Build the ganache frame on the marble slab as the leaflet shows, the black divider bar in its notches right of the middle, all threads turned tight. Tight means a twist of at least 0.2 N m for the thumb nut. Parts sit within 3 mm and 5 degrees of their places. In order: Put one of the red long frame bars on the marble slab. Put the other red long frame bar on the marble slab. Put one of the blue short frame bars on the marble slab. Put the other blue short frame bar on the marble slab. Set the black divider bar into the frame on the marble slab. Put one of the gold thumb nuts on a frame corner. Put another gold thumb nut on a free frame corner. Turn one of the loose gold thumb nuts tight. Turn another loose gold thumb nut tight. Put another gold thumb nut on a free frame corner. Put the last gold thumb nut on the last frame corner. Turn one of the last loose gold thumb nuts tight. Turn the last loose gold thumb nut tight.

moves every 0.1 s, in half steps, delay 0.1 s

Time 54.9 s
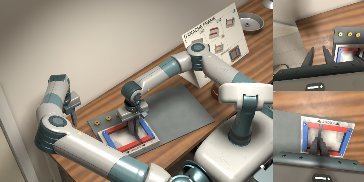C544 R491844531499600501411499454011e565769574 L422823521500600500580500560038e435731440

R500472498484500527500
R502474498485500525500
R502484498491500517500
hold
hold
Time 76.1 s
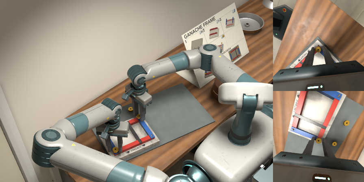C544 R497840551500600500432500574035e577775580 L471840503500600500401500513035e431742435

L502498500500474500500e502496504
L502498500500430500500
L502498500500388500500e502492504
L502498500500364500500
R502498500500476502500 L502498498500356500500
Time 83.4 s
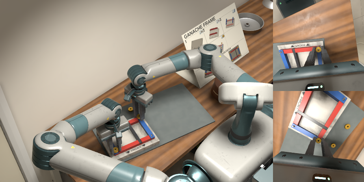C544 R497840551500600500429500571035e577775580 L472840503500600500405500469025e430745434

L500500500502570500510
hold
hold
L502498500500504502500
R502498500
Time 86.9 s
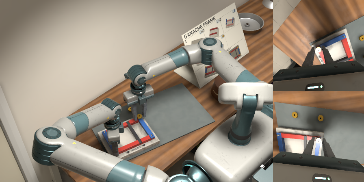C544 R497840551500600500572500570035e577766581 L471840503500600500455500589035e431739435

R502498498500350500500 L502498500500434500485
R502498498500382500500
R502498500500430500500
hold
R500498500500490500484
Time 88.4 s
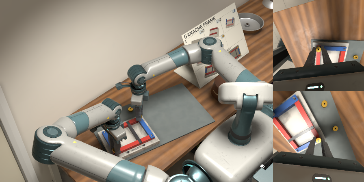C544 R497840551500600500517500599025e577766581 L471840503500600500439500579025e432739436

R502498498500594500500 L502498500500504500500
R502498498500632500500 L502498500500542500500
R502498500500644500500 L502498500500588500500
R502498500500648500500 L502498498500624500500e500506502
R502498500500650500500 L502498498500642500500
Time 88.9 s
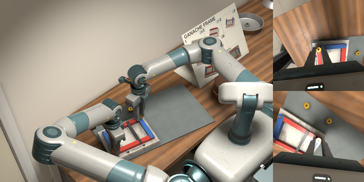C544 R497840551500600500583500555025e577766581 L471840503500600500473500596025e431740436

R502498500500652500500 L502498498500648500500
R502498500500652500500e496504498 L502498498500650500500e498510500
R502498500500652500500 L502498498500650500500
R502498500500650500500 L502498498500652500500e498504498
R502498500500650500500 L502498498500652500500
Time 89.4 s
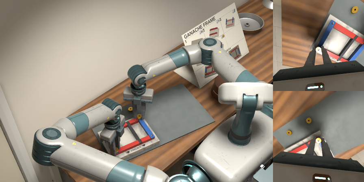C544 R497840551500600500593500463025e577767581 L471840503500600500562500579025e431741435

R502498500500650500500 L502498498500652500500
R502498500500652500500 L502498498500650500500e498506498
R502498498500652500500 L500498498500650500500
R502498498500652500500 L500498498500650500500
R502498498500650500500 L500498498500650500500
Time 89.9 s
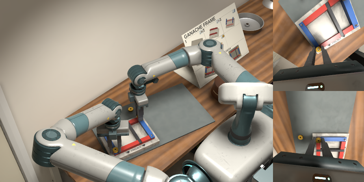C544 R497840551500600500502500400025e577770580 L472840503500600500596500473025e431742435

R502498498500650500500e498508498 L500498498500652500500e500506502
R502498498500650500500 L500498498500652500500
R502498498500652500500 L500498498500650500500
R502498498500652500500 L500498498500650500500e500506502
R502498498500652500500 L500498498500650500500
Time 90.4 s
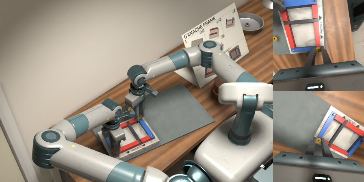C544 R497840551500600500413500450025e577771580 L472840503500600500523500403025e430743434

R502498498500650502500 L500498498500650500500
R502498498500650502500 L500498498500650502500e500506504
R502498498500650502500 L500498498500652502500
R502498498500648500500 L500498498500652502500
R502498498500612500500 L500498498500652500500e500504502
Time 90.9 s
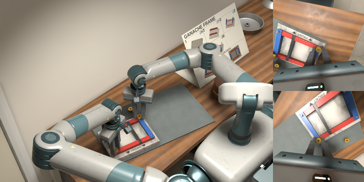C544 R497840551500600500409500542025e577774580 L472840503500600500433500425025e430744434

R502498498500566500510 L500498498500650500500
L500498500500616500500
R502498498500510500500 L500498500500570500510
hold
hold
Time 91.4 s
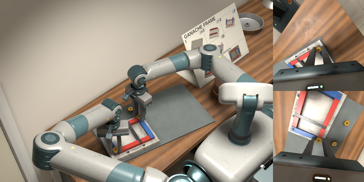C544 R497840551500600500432500574035e577775580 L471840503500600500400500497035e430745434

hold
R502498500
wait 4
R502498500
hold
hold
R502498500 L502498498500454500500e502496504
R502498500500494500500 L502498498500406500500
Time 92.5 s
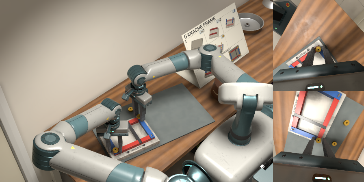C544 R497840551500600500433500574035e577775580 L471840503500600500400500499035e430745434

R502498500500458500500e502492502 L502498498500370502500
R502498500500412500500 L502498498500356502500
R502498500500376500500 L502498500500350500500
R502498498500358500500 L502498500500350500500e500498502
R502498498500352500500 L502498498500348500500
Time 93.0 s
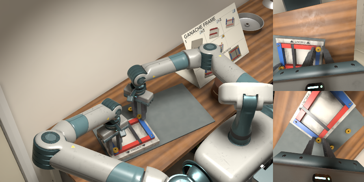C544 R497840551500600500403500524035e577773580 L471840503500600500449500414035e430744434

R502498498500350500500 L502498498500350500500
R502498498500348500500 L502498498500348500500e502496504
R502498498500348500500 L502498500500350500500
R502498500500350500500 L502498500500348500500
R502498500500350500500 L502496500500350500500e502496504
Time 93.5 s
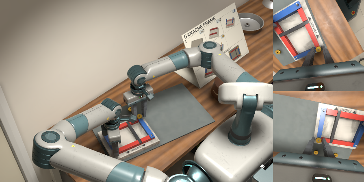C544 R497840551500600500425500434035e577771580 L471840503500600500541500409035e430743435

R502496500500350500500 L502498498500348502500
R502496498498348500500 L502498498500350502500
R502496498498348500500 L502498498500350502500e502498506
R502498498500350500500 L502498500500350500500
R502498500500350500500 L502498500500348500500e502494504
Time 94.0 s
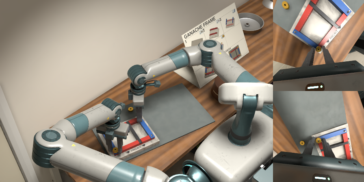C544 R498840551500600500521500402035e577769580 L471840503500600500600500492035e431742435

R502498500500350500500 L502498500500348500500
R502498500500350500500e498488500 L502498500500348502500
R502498500500350500500 L502496500500350502500
R500498498500348500500 L502498498500350502500e502492504
R502498498500348500500 L502498498500350500500
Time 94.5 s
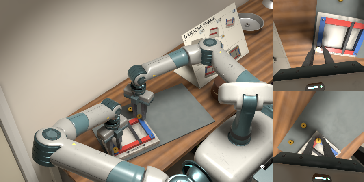C544 R498840551500600500596500471035e577767581 L471840503500600500555500584035e431741435

R502498498500348500500 L502498498500348500500
R502498500500350500500 L502498500500348500500e502494504
R502498500500350500500 L502498500500352500500
R502498500500350500500 L502498500500388502500
R502498498500350500500 L502498498500434500484
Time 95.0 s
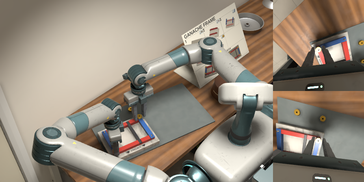C544 R498840551500600500564500577035e577766581 L471840503500600500448500586035e432739436

R502498498500382500500
L500498498500490500500
R500498498502468500500
R500498500502490500484
L500498498500500500493
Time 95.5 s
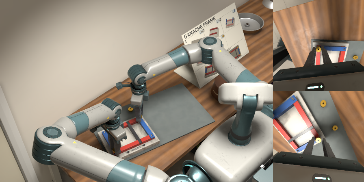C544 R497840551500600500517500599035e577765581 L471840503500600500438500578025e432739436

R502498500500500500500 L500498498500500500504
hold
hold
R502498500500500500493
R502498500500500500504
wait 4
R502498500500548500500
R502498500500596500500 L500498498500506502500
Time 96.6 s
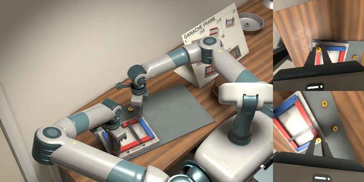C544 R497840551500600500522500598025e577766581 L471840503500600500438500578025e431739435

R502498500500632500500e500500500 L500498498500544502500
R502498500500644500500 L500498498500590502500
R502498500500650500500 L500498498500626500500e500506504
R502498500500652500500 L500498498500642500500
R502498500500652500500 L500498498500650502500
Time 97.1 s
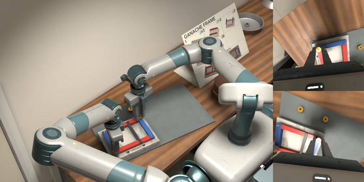C544 R497840551500600500589500546025e577766581 L471840503500600500481500598025e431740435

R502498500500652500500 L500498498500652502500e500508504
R502498500500652500500 L500498498500652502500
R502498500500652500500 L500498498500652500500
R502498500500652500500 L500498498500652500500e500506502
R502498500500652500500 L500498498500654500500
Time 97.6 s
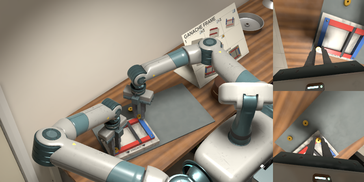C544 R497840551500600500583500445025e577768581 L471840503500600500576500565025e431742435

R502498500500652500500 L500498498500654500500
R502498500500652500500 L500498498500652500500e498510500
R502498500500652500500 L500498498500652500500
R502498500500652500500 L500498498500652500500e500502502
R502498500500650500500 L500498498500652500500
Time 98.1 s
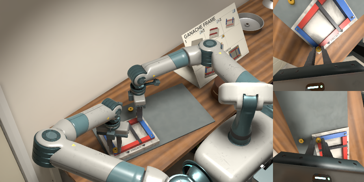C544 R497840551500600500491500400025e577770580 L472840503500600500593500464025e431743435

R502498500500650500500 L500498498500652500500
R502498500500650500500 L500498498500652500500e498508498
R502498500500652500500 L500498498500654500500
R502498500500652500500e500508498 L500498498500654500500e500502500
R502498500500652500500 L500498498500652500500
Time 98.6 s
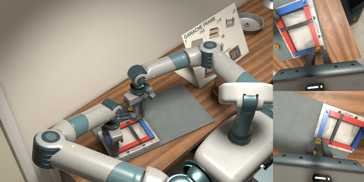C544 R497840551500600500409500459025e577772580 L472840503500600500514500401025e430744435

R502498500500650500500 L500498498500652500500
R502498500500650500500 L500498498500652500500e500506502
R502498500500648500500 L500498498500652500500
R502498500500614500500 L500498498500652500500
R502498500500568500510 L500498498500650500500e500508504
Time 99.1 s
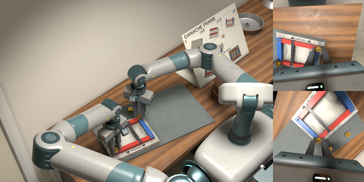C544 R497840551500600500424500565025e577775580 L472840503500600500414500449025e430745434

L500498498500618500500
L500498498500572500500
hold
L500498498502510500510
hold
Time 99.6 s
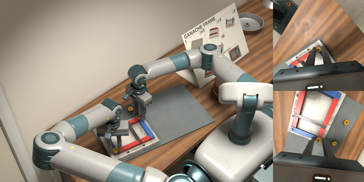C544 R498840551500600500433500574035e577775580 L472840503500600500400500499025e430745434

hold
L504498500500500500500
hold
hold
hold
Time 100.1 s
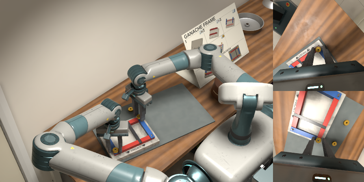C544 R497840551500600500433500574035e577775580 L471840503500600500400500499035e430745434

hold
L500498498500454500500
R502498498500494500500 L502498498500406500500e502496504
R502498500500458500500 L502498500500368500500
R502498500500414500500 L502498500500356500500
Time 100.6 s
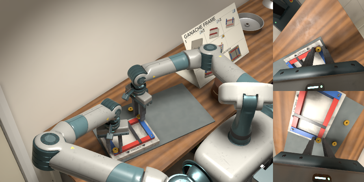C544 R497841551500600500428500570035e577775580 L471840503500600500408500460035e430744434

R502498500500380500500 L502498498500352500500e502496504
R502498498500364500500 L500498498500350500500
R502496498500358500500 L502498498500350500500
R502496498500356502500 L502498500500348500500e502498506
R502498500500356502500 L502498500500348500500
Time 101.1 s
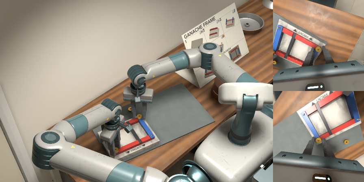C544 R497840551500600500400500496035e577773580 L471840503500600500479500402035e430744434

R502498500500356500500 L502498500500348500500
R502498500500356500500e496486500 L502498498500350500500e502496504
R502498498500356500500 L502498498500350500500
R502498498500356500500 L502496498500350500500
R502496498500356500500 L502498500500350500500e502496506
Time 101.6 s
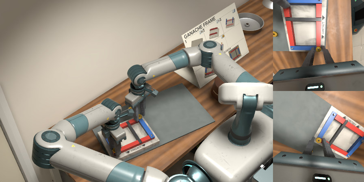C544 R497840551500600500451500413035e577770580 L471840503500600500575500434035e431743435

R502496498500356502500 L502498500500350500500
R502498500500354502500 L502498500500350500500
R502500500500354500500 L502498498500348500500e502496504
R502498500500356500500 L502498498500348500500
R502498498500356500500 L502498498500348502500
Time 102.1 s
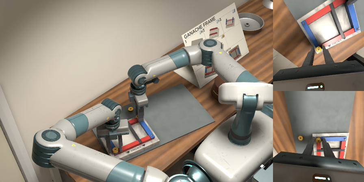C544 R498840551500600500549500413035e577768581 L471840503500600500594500534035e431742435

R502496500500356500500 L502498500500350502500e502494506
R502496500500356500500 L502498500500350500500
R502498500500356500500 L502496500500350500500e504492508
R502498498500356500500 L502498498500350500500
R502498498500354500500 L502498500500350500500
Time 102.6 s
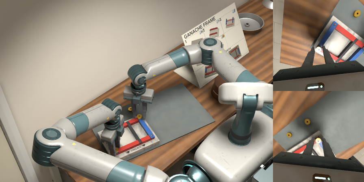C544 R498840551500600500600500496035e577767581 L471840503500600500515500599035e431740435

R502498498500354500500 L502498498500352500500e502494504
R502498498500354500500 L502498498500386500500
R502498498500352500500 L502498498500434500484
R502498500502350500500e496492498 L502498500
R502498500502352500500
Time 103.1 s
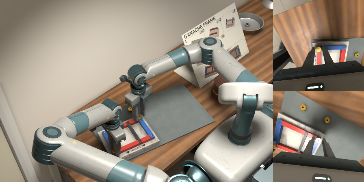C544 R498840551500600500554500584035e577766581 L471840503500600500440500580025e432739436

R502498500500386500500
R502498498500432500485 L502498500500498500493
L502498500500500500504
hold
hold
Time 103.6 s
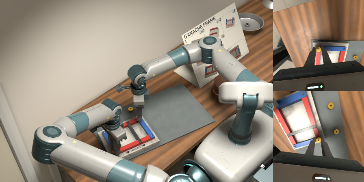C544 R498840551500600500496500600025e577765581 L471840503500600500438500579025e432739436

R500498500500500500494
hold
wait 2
R502498500500548502500
R502498500500596502500
R502498500500632500500
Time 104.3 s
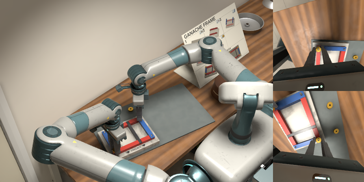C544 R498840551500600500517500599025e577765581 L471840503500600500438500579025e432739436

R502498500500646500500e496504498 L502498500500508500500
R502498500500650500500 L502498498500546500500
R502498500500652500500 L502498498500592500500
R502498502500652500500 L502498498500628500500e500510502
R502498502500652500500 L502498498500644500500
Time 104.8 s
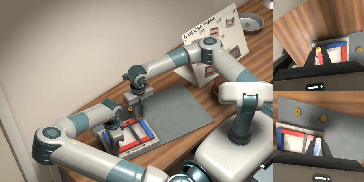C544 R497840551500600500594500535025e577766581 L471840503500600500474500597025e431740435

R502498502500652500500 L502498498500650500500
R502498502500652500500 L502498498500652500500e500506502
R502498502502652500500e496502498 L502498498500652500500
R502498502502652500500 L502498498500652500500
R504498502502652500500 L502498498500652500500
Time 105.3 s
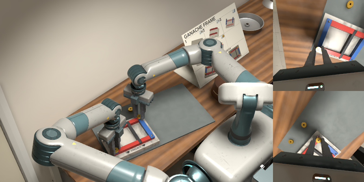C544 R497840551500600500576500434025e577768581 L471840503500600500572500569025e431741435

R504498502500652500500 L502498498500652500500
R504498502500652500500 L502498498500652500500e498508500
R504496500500652500500 L502498498500652500500
R504496500500652500500 L500498498500652500500
R504496500500652500500 L500498498500652500500e498504498
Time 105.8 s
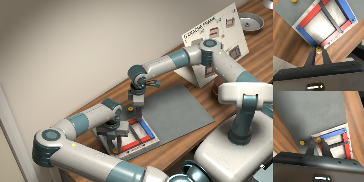C544 R497840551499600500479500402025e577769581 L472840503500600500595500470025e431743435

R504496500500652500500 L500496496500652500500
R504496500500652500500 L500496498500652500500
R504496500500654500500 L500496498500652500500e500504502
R504496500500654500500e498508498 L500496498500652500500
R502496500500654500500 L500496498500652500500
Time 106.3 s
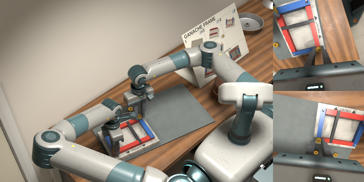C544 R497840551499600500402499483025e578772580 L472840503501600500508500400025e430743435

R502496500500654500500 L500496498500652502500
R502498500498654500500 L500496498500652502500e500504502
R502498498498646500500 L500496498500652500500
R502498498500606500500 L500496498500652500500
R502498500500560500510 L500498498500652500500e500504502
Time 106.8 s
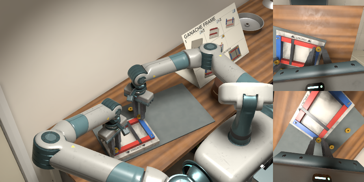C544 R498840551500600500425500566025e578774580 L472840503500600500423500436025e430744434

R502498498500524500510 L500498498500652500500
L502498498500646500500
L500498498500606500500
L500498498500560500510
hold
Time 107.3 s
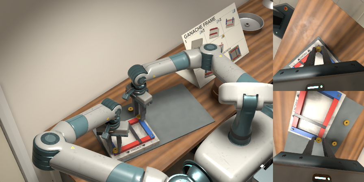C544 R498840551500600500433500574035e578775580 L471840503500600500402500518035e430745434

hold
hold
hold
hold
R502480500 L502498500500454500500e502496506
R500464504500494500506 L502498500500408500500
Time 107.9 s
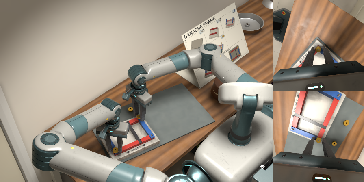C544 R498840551500600500433500574035e577774580 L471840503500600500402500519035e430745434

R487454525500468500500 L502498500500374502500
R475458548500436500500 L502498498500362502500e502500506
R464470568500408500500 L502498498500364500500
R459484579500394500497 L502498500500370500500e502494504
R459506581502392500500 L502498500500370500500
